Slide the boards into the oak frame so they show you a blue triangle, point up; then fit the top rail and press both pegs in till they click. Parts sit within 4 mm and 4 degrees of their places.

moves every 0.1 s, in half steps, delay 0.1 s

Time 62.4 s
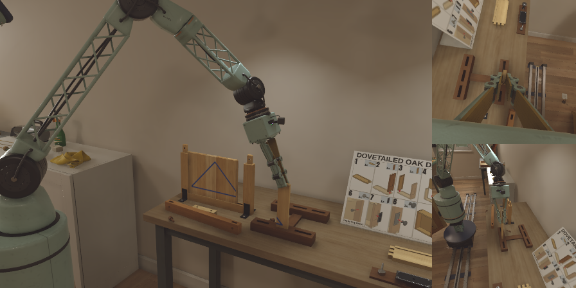C515 R559615554535591479448500414011e439465548

R500456500
R500434500
R497414502
R491402504
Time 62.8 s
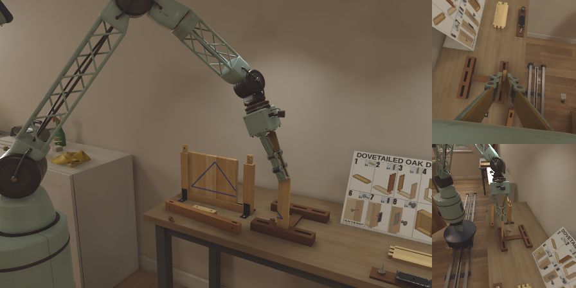C515 R559605554535591479448500414011e433461546

R483394511
R472396516
R454410529
R434430542
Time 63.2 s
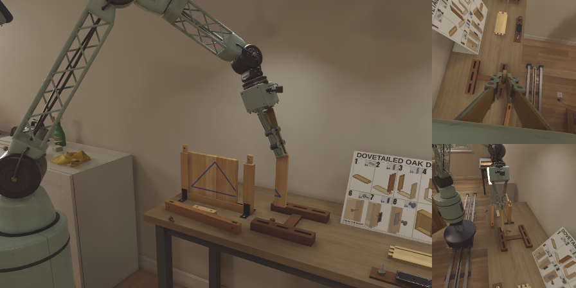C515 R555586556535591479448500414011e424455545

R420452552
R412466560
R411472565
R414470569
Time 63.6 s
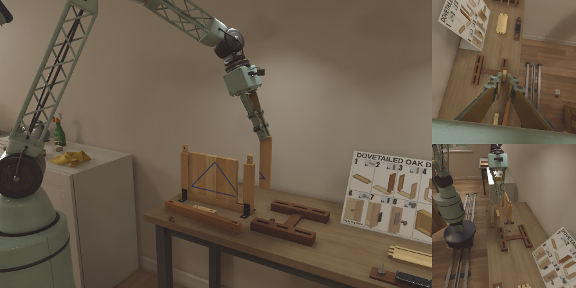C515 R540574566537590479449501414011e408447547

R421468573
R429466580
R447464589
R468460595
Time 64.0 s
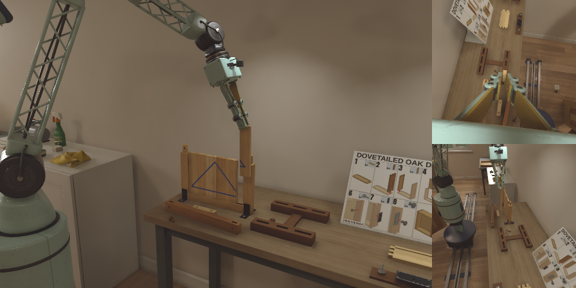C515 R523567581537590478448500414011e396443549

R494462591
R518468580
R529480560
R526490535
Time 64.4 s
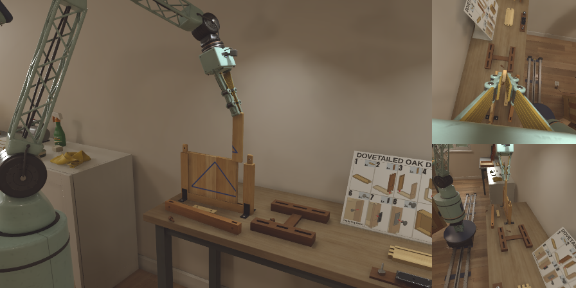C515 R521558601534591478448499415011e399446558

R517498518
R507506507
R502508503
R500508500
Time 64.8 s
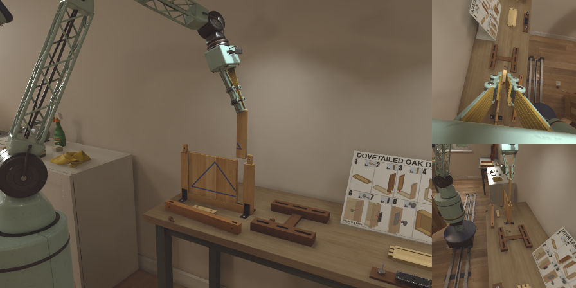C515 R524557604534591478448499415011e400447560

hold
R500502500
hold
hold
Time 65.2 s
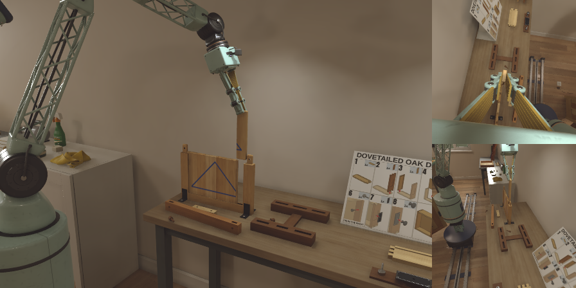C515 R524559604535591479448500414011e400447560

R500508500
R502514499
R502522499
R500526500500502500500
R500542500
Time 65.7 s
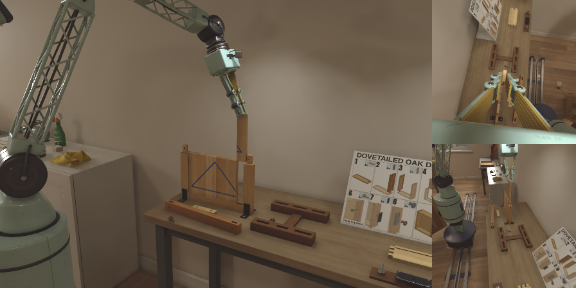C515 R524562604535591478448500415011e401448561

R500560500
R500582500
R498594501
R500604500
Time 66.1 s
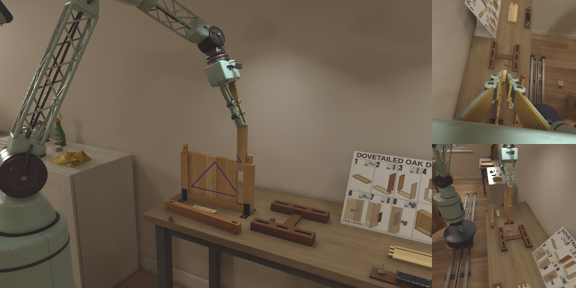C515 R524576604535591478447499415011e406450564

R500604500
R497598499
R497592499
R499576498
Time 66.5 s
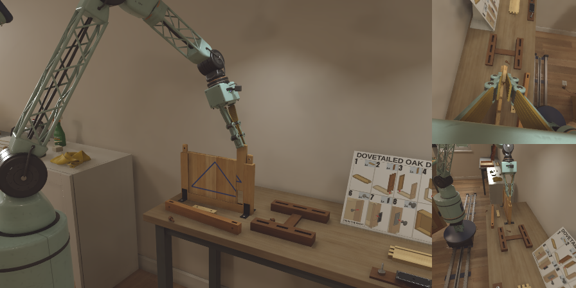C515 R524598604535591478447499415011e414456569

R500560500
R498540501
R498526501
R499512498
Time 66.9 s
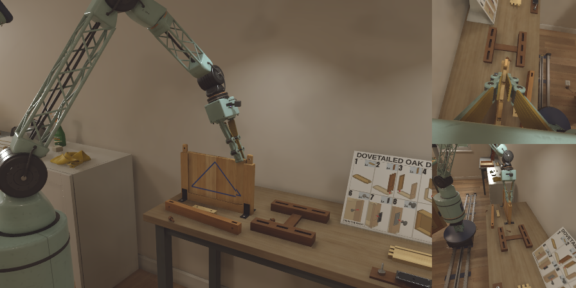C515 R524609604535591478447499415011e418458572

R497506499
hold
hold
R500504500500500500538
hold
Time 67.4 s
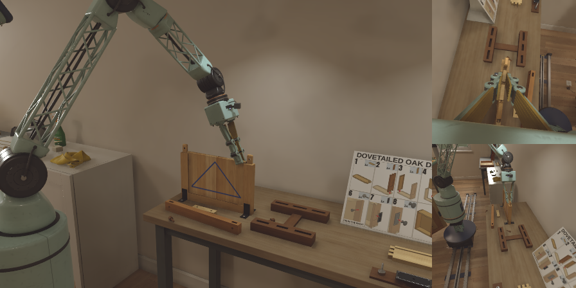C515 R524610604535591478448500415011e418458572

hold
hold
hold
hold
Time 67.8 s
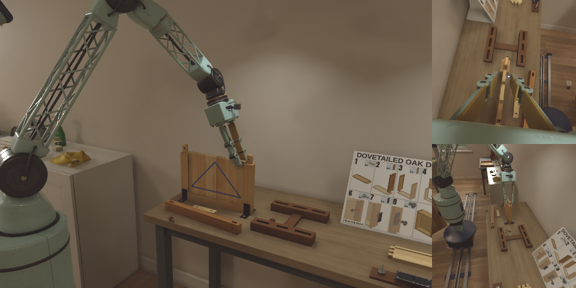C515 R524611604535591478448500415046e418459572

R500490500
R500476500
R492456498
R477440494
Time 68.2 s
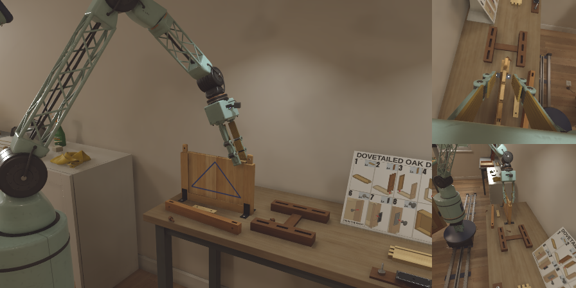C515 R524608604535591478448500415049e417458571

R449444486499504503500
R422466478
R409506473498504501500
R408538468500506500500
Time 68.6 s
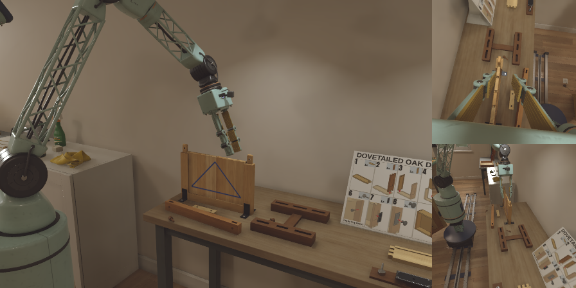C515 R512598601535591478447500415049e404449565

R418566471499506503500
R428580472
R435586476498504504500
R440590476499506503500
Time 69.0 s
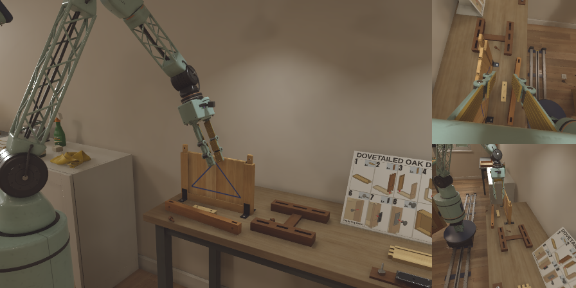C515 R497610596535591477444501417049e401449565

R444592478
R448594477501504504500
R453588481
R460578484
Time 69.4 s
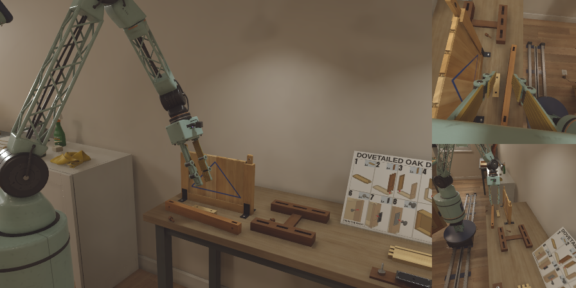C515 R485629591534591476442500419049e406453571

R469560487501502502500
R482542491
R489522495
R496510498
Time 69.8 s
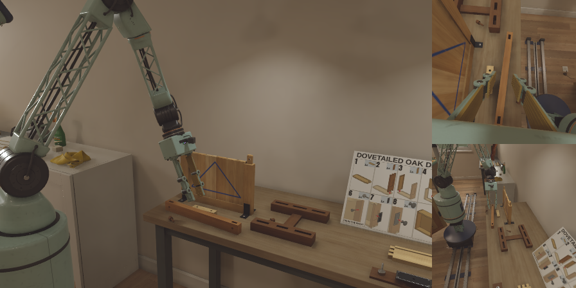C515 R479642588534591476441500419049e412458578

hold
R500500500
hold
R502504499
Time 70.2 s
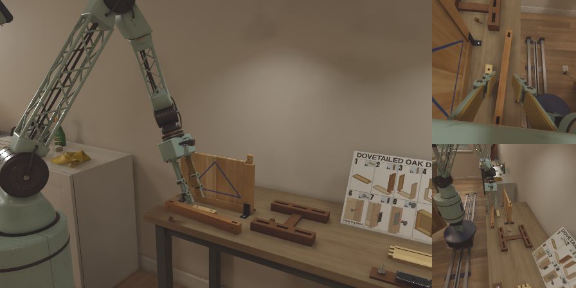C515 R478644588533591476441500419049e413458578

R505514497
R512530492
R518548488
R520556484
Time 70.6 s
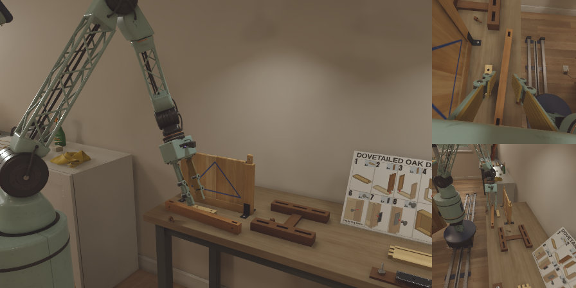C515 R479646587533591476441500419049e416460579

R519554485500500500500
R515540490
R510530493
R507514495
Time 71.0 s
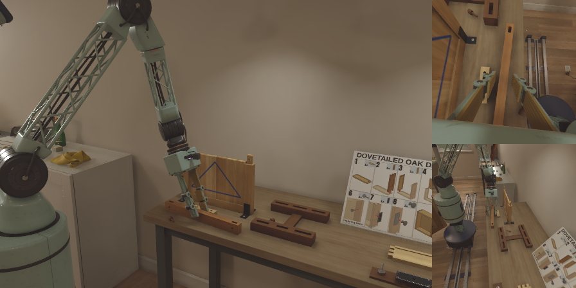C515 R484658584532591475441499420049e427469583

R503506498
hold
hold
hold
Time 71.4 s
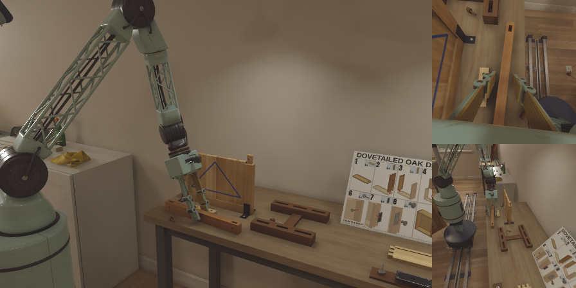C515 R484660583533591476441500420049e428469583

R500500500500500500460
R500500500500500500460
R500500500500500500460
hold
R500500500500500500460
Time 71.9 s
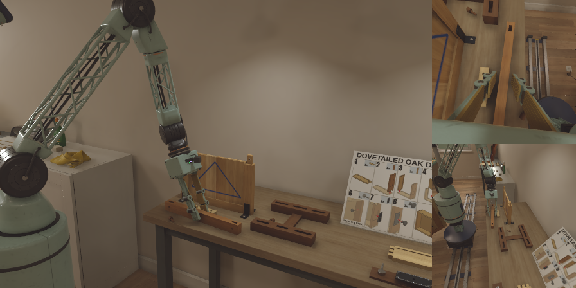C515 R484660583533591476441500419034e428469583

hold
hold
hold
R500492500
R500478500
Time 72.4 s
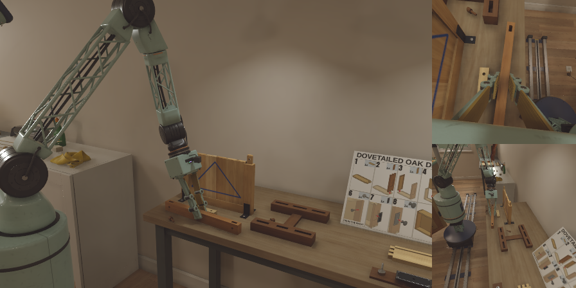C515 R484660583533591476441500419026e428469583

R500452500
R500426500
R498404501500498500500
R501394504500496500500
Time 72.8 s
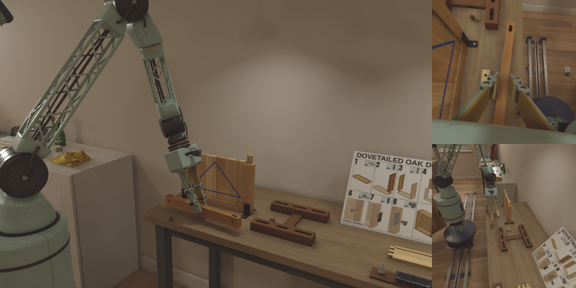C515 R484648583533591476441500419026e418460576

R502392506
R503392508498498501500
R505392511498498501500
R506390515498498501500
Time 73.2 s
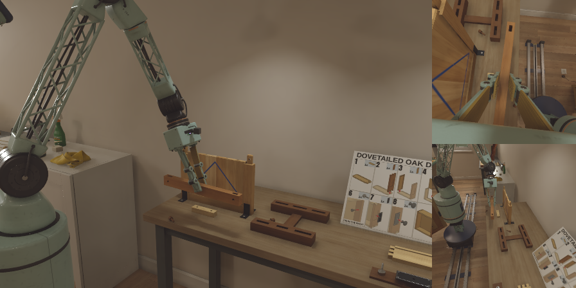C515 R484628584533592477443500418026e405451567

R510392522499498498500
R511396531499496498500
R518410548
R526428570
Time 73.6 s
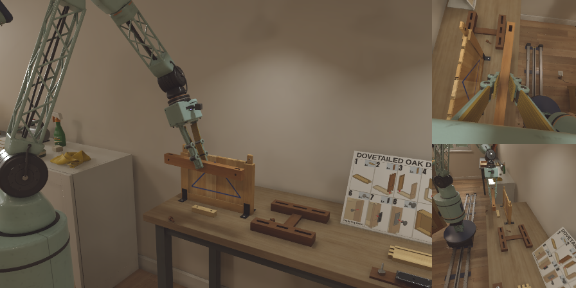C515 R486603590534592478445500416026e390443558

R535446587497498499500
R540456594499496498500
R539468589
R539482578502496496500
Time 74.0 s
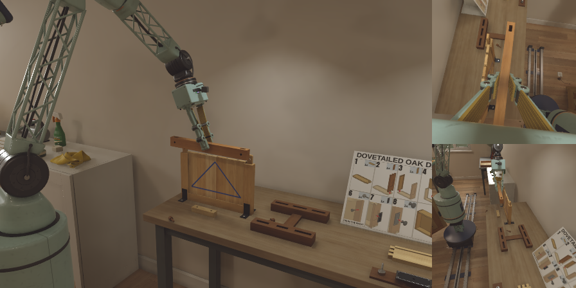C515 R493592608533592477446499416026e393446565

R532496561
R523504537501496497500
R514508520
R506508508503498498500
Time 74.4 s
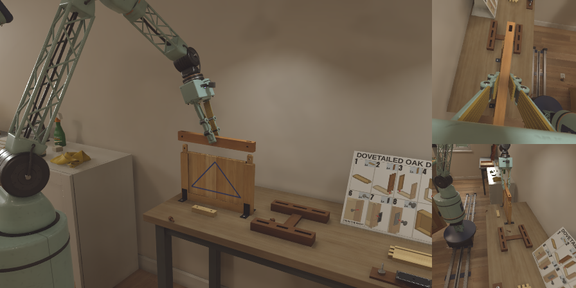C515 R498591618534591477447498415026e397449571

R501508502
R499506498
hold
hold
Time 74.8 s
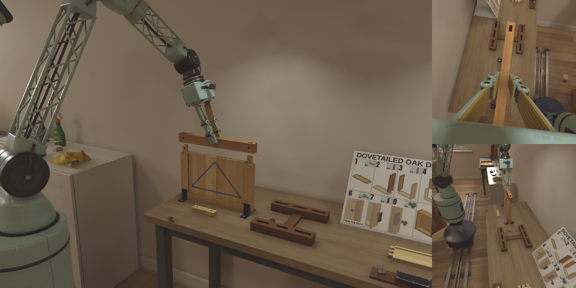C515 R499593619535591479448500415026e397449571

hold
R500506500498500501500
R500514500
R501518502
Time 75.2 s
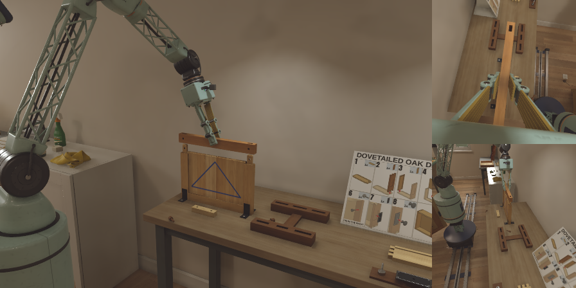C515 R499594619534591478448499415026e398450572

R500516500
R498518501
R497522499
R499526498
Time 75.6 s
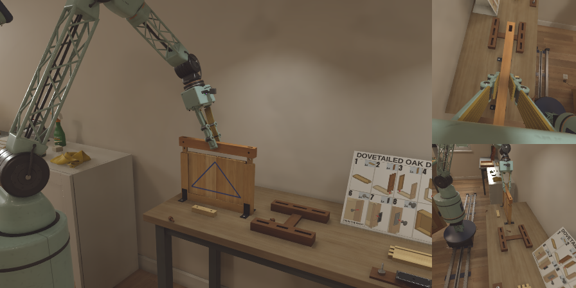C515 R499599619535591478448499415026e400451574

R500526500
R500524500
R500518500
R499514498
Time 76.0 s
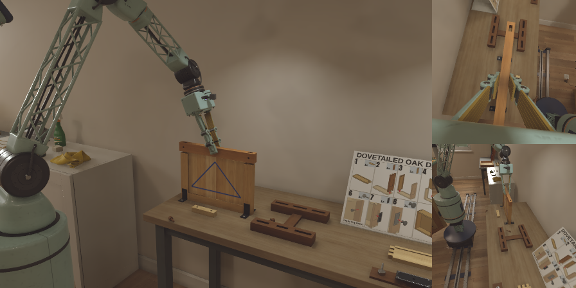C515 R499604619535591478448499415026e402453576

R497510499
R498506501
hold
R500506500
hold
R500506500501500502522
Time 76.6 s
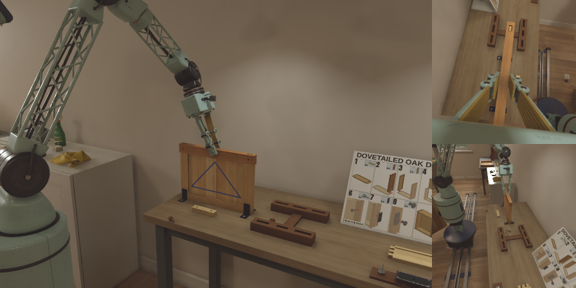C515 R499605619535591478448499415026e403453576

hold
hold
hold
hold
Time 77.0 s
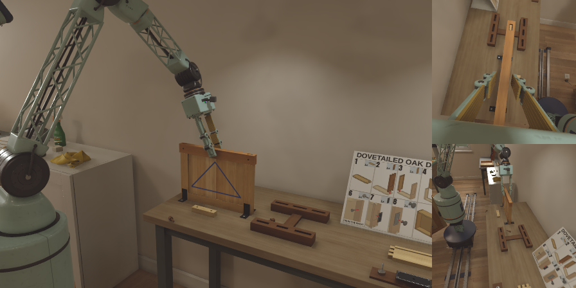C515 R499606619534591478448499415048e403453576

R500500500
R500498500
R500486500
R499468498
R493442497503504501500
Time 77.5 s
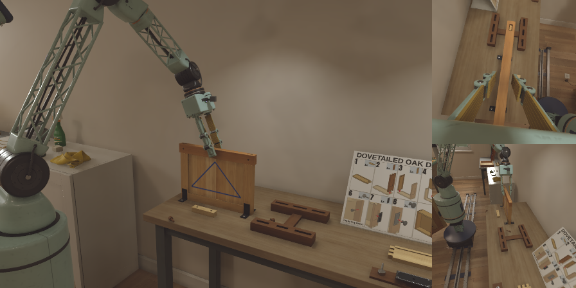C515 R499604619534592479448500415048e401452575

R486426493505510504500
R458436478507516507500
R430468461508518509500
R417508450507518507500
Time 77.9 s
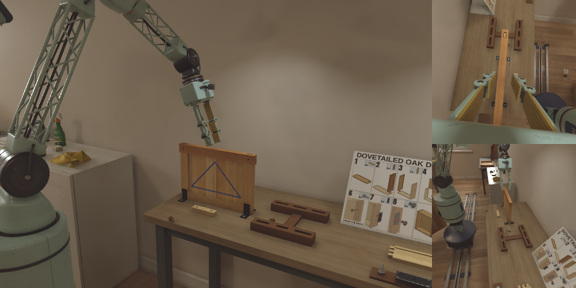C515 R493591616530593480441502419048e393446566

R419538449507518507500
R426564451507518510500
R430570454507518510500
R436578456507516510500
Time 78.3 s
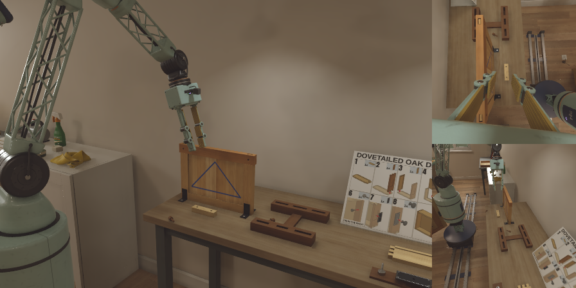C515 R478598607525595482433504426048e388443561

R437580458504516509500
R439582460504516509500
R441584463506516508500
R444586463507516510500
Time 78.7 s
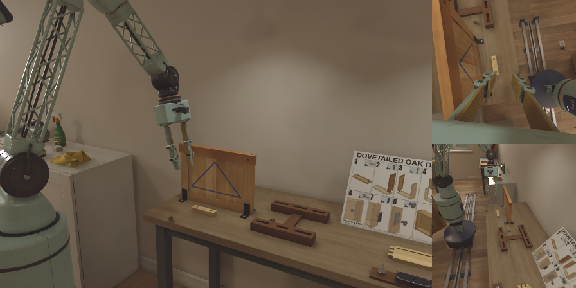C515 R464617597518597484424504436048e391444562

R448588466507516510500
R455590470506516508500
R466592475506514508500
R480586482503512508500
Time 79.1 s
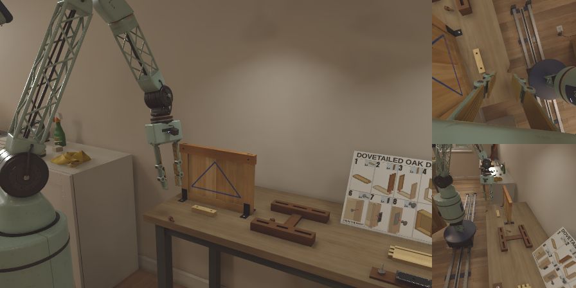C515 R454633591513598486417503444048e398448566

R495574486503512508500
R500554493503508505500
R501534494502504503500
R499514498
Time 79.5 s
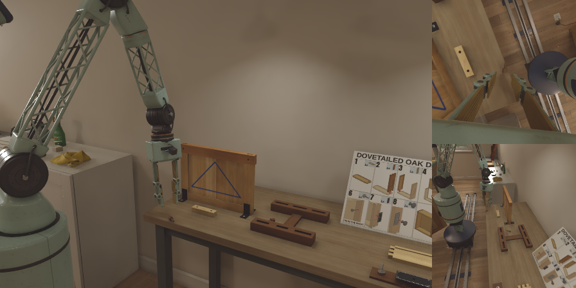C515 R452650588506599487413499451048e413456573

R502504499
hold
hold
R501512497502502499481
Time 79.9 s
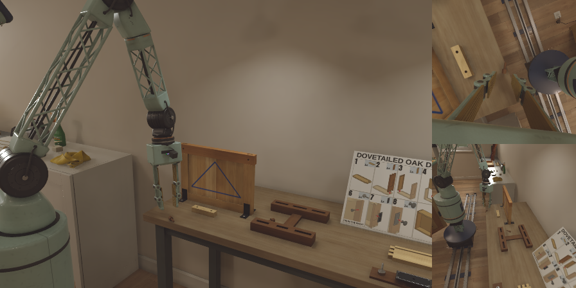C515 R452651588506599488413499451048e413457574

R501526497
R502542496500500500500
R504546495
R504538495
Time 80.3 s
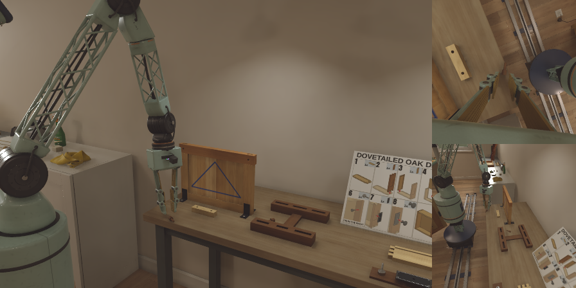C515 R453657587506599488412500452029e418460576

R502526496
R499512498
hold
hold
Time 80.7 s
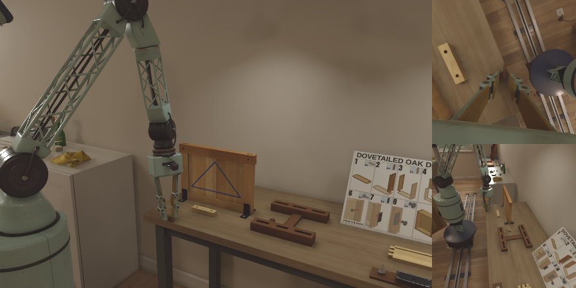C515 R453662586506599488412500452029e423464579

hold
R500500500500500500471
hold
hold
hold
